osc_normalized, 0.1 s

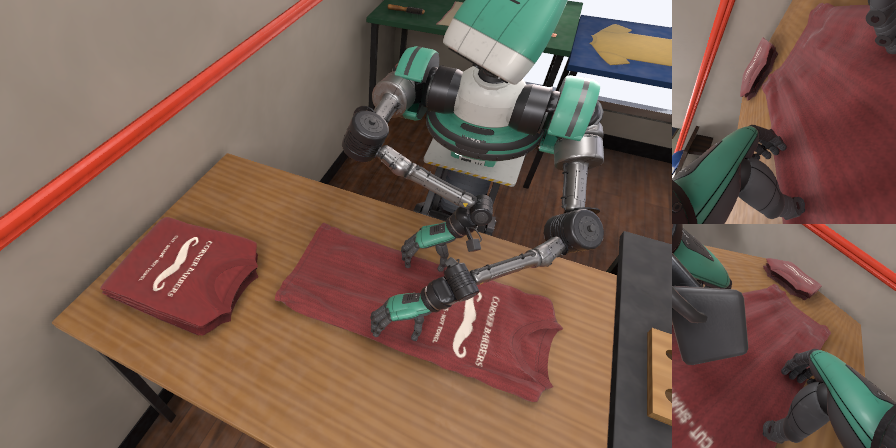R 425 -12 829, 13 1 -99, 28 -96 2, 71, tips 15 4 125, 21 90 125, 4 90 125, -13 91 121, -27 90 109. L 635 -9 824, 31 1 -95, -16 99 -4, 72, tips 15 -4 125, 21 -90 125, 4 -91 125, -12 -91 121, -28 -92 108. Base. Camera 1127 102 1746, -59 -32 -74, -45 89 -3

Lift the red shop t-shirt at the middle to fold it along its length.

[-0.001, 0.000, -0.010, 0.000, 0.000, 0.000, -0.48, 0.000, 0.000, 0.000, 0.000, 0.000, 0.000, 0.000, 0.000, 0.000, 0.000, 0.000, 0.000, 0.000, 0.000, 0.000, -0.005, 0.001, -0.011, 0.000, 0.000, 0.000, -0.49, 0.000, 0.000, 0.000, 0.000, 0.000, 0.000, 0.000, 0.000, 0.000, 0.000, 0.000, 0.000, 0.000, 0.000, 0.000, 0.000, 0.000, 0.000]
